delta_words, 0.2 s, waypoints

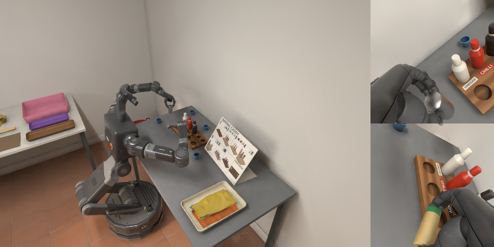R -56 1206 1501, 0 100 0, 5 0 100, 67, tips 15 6 125, 23 88 126, 6 88 125, -10 42 56, -22 41 51. L -159 1094 1798, 6 98 -17, -95 1 -31, 28, tips 16 -25 124, 24 -68 125, 6 -68 126, -10 -43 56, -22 -42 51. Base. Camera 1281, -1 58 81, 100 2 0

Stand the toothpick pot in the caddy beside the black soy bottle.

R left 22 down 5 near 1 ccw 9 close 15t500517499i499492500m500490499r500500500l501500500 L right 0 close 14t502479494i498511497m500508497r500501500l501500500 B500501501
